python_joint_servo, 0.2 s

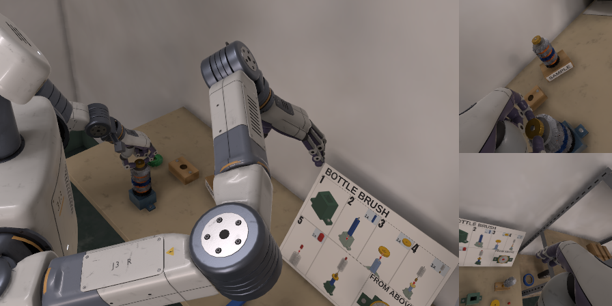R joints 111 11 -81 96 -106 97 -97, 516 59 1412, 0 0 -100, 100 0 0, 96, tips 15 -12 123, 21 106 124, 4 106 125, -13 107 122, -28 104 102. L joints -61 42 33 105 43 -29 21, 232 577 944, -1 0 -100, -91 -42 1, 12, tips 17 -28 106, 17 -65 108, 7 -45 63, -10 -42 56, -22 -42 51. Torso joints 922. Base. Camera 299 -742 2116, 11 75 -65, 99 -12 3
right.servo_j([1.931, 0.190, -1.420, 1.669, -1.842, 1.689, -1.699])
right.gripper.move(0.096)
right.move_thumb(0.015, -0.012, 0.123)
right.move_index(0.021, 0.106, 0.124)
right.move_middle(0.004, 0.106, 0.125)
right.move_ring(-0.013, 0.107, 0.122)
right.move_little(-0.028, 0.104, 0.102)
left.servo_j([-1.072, 0.739, 0.584, 1.838, 0.745, -0.499, 0.369])
left.gripper.move(0.012)
left.move_thumb(0.017, -0.028, 0.106)
left.move_index(0.017, -0.065, 0.108)
left.move_middle(0.007, -0.045, 0.063)
left.move_ring(-0.010, -0.042, 0.056)
left.move_little(-0.022, -0.042, 0.051)
torso.move(0.922)
base.move(0.000, 0.000, 0.000)

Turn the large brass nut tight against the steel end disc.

right.servo_j([1.932, 0.193, -1.419, 1.673, -1.841, 1.690, -1.698])
left.servo_j([-1.178, 0.856, 0.575, 1.772, 1.141, -0.339, -0.045])
left.gripper.move(0.000)
left.move_thumb(0.017, -0.035, 0.104)
left.move_index(0.018, -0.057, 0.104)
